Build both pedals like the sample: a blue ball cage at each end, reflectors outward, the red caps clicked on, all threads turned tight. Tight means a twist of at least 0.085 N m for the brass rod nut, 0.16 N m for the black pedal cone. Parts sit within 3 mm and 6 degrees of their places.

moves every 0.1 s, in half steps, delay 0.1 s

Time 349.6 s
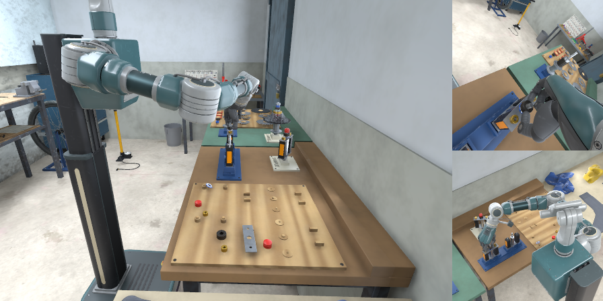C523 R504586503501600498471502596010t517529606i518564608m507543573r490540566l479539559e481536407

R498500501500586500500t501509496i501489495m500500497r500500497l501501497e490490469
R498498501500584500500m500500497r500500497
R498498501500584500500m500500497r500500497l501501498
R498500501499590498500t501509496m500500497r500500497l500500498
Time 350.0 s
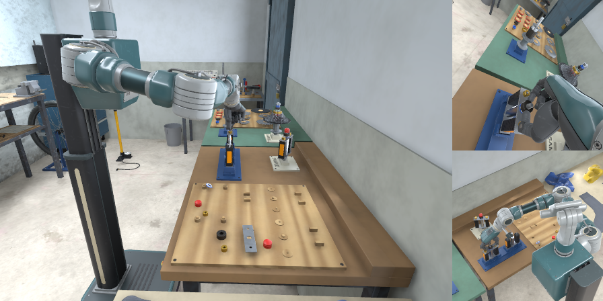C523 R504586503501600499532501595009t517530606i518564608m507543569r490540562l479540555e479532400

R496500502499598498500
R496500502500606500500m500500497r500501497l500500498
R498500501500614500500
R499500503499622498500
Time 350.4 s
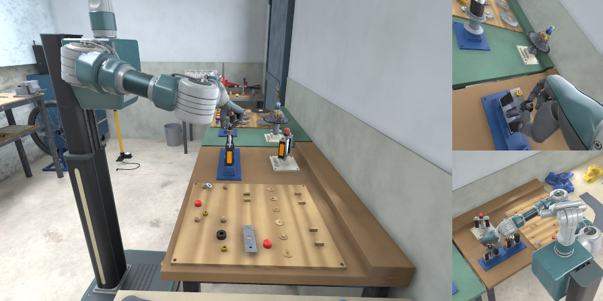C523 R504586502500600499585500553009t517530606i518564608m507543566r490540559l479540553e480537406

R497500503497624499500m500501498r500501499l500501499e513524615
R497500503498624501500e517480618
R497500503496624502500e517446613
R497498503496610500500m500501499r500501499l500501499e512430598
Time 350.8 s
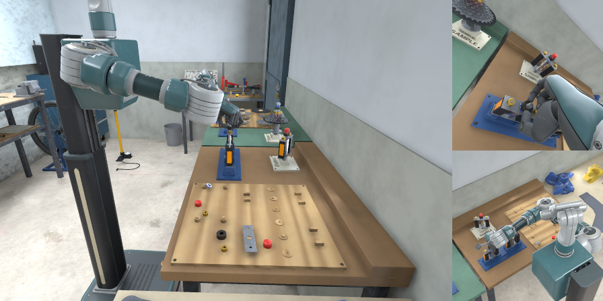C523 R503586502500600500596500470009t517530606i518564608m507544563r490542557l478541551e483540427

R499498503497566499500e505452559
R501498502497524499500
hold
hold
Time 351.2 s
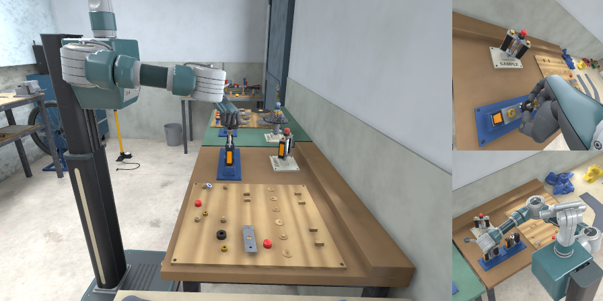C523 R503586502502600499569498428010t516530606i518564608m507545562r490542556l478542551e485531440

R498500501500500500500
hold
hold
hold
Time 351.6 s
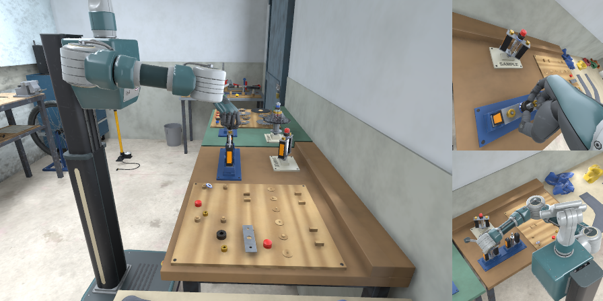C523 R503586502502600500569498428010t517530606i518564608m507545562r490542556l478542551e485531440

R498500501500500500500
hold
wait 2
R501500502496484502500t502508497i502491496
R501498502496464502500t501503499i501496498
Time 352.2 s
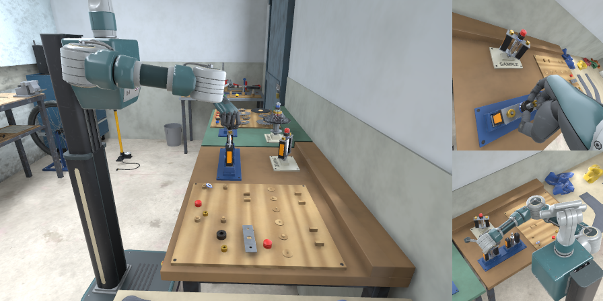C523 R503586502502600500569498428010t517530606i518564608m507545562r490542556l478542551e485531439

R503498501498430501500t500499500i500501500
R503500501499400503500e506458422
R500500500498384501500t499498500i499503500
R499498498500382500500t499497500e493462395
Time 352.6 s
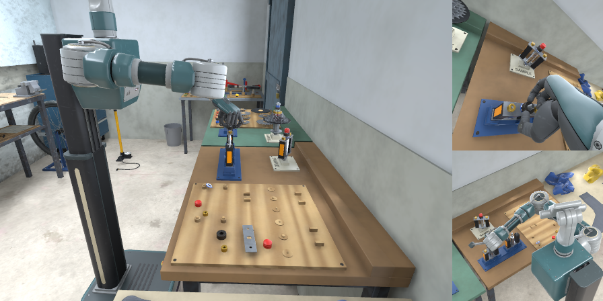C523 R504586503501600499594499465011t518529606i518564608m507545562r490542556l478542551e486526430

R499498498501382502500i500502500
R499498498501382502500t499498500e482470403
R498500501500392500500t499500500i500501500m500499502r500499502l500499501
R499498503502402499500t500501500m500499507r500499504l500499503
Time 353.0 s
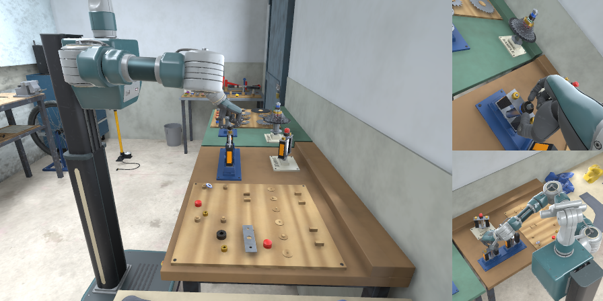C523 R504586502500600498589501546015t517526606i517567608m507545562r490542556l478542551e484519411

R497500503503414501500m500498507l501498506
R499498503503426501500t501500500m500499507r500499506l500499504e495452494
R502498504500434500500m500500505
R503496505500438500500m500501504r500499505l500500502
